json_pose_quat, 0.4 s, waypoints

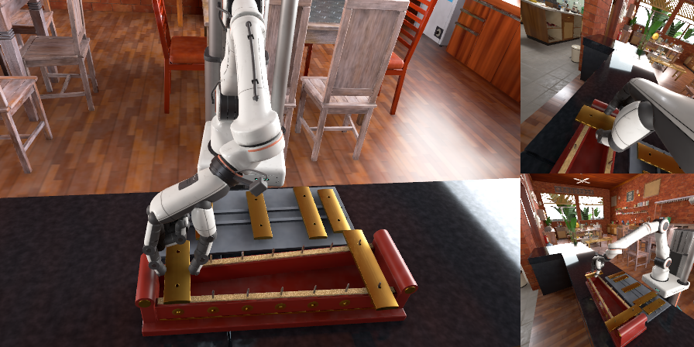R 710 -84 122, 32 -4 -95, 13 -99 8, 23, tips 22 36 177, 22 96 178, 9 64 89, -14 61 80, -31 59 72. Base. Camera 1158 18 711, -78 7 -62, 2 100 8
{"arm": {"position": [0.710, -0.084, 0.122], "rotation": [0.030, 0.984, 0.071, 0.161], "gripper": 0.023, "thumb": [0.022, 0.036, 0.177], "index": [0.022, 0.096, 0.178], "middle": [0.009, 0.064, 0.089], "ring": [-0.014, 0.061, 0.080], "little": [-0.031, 0.059, 0.072]}, "base": [0.000, 0.000, 0.000]}

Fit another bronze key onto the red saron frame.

{"arm": {"position": [0.711, -0.083, 0.110], "rotation": [0.052, 0.983, 0.071, 0.162], "gripper": 0.008, "thumb": [0.026, 0.069, 0.166], "index": [0.027, 0.065, 0.167], "ring": [-0.015, 0.061, 0.080], "little": [-0.030, 0.059, 0.073]}}
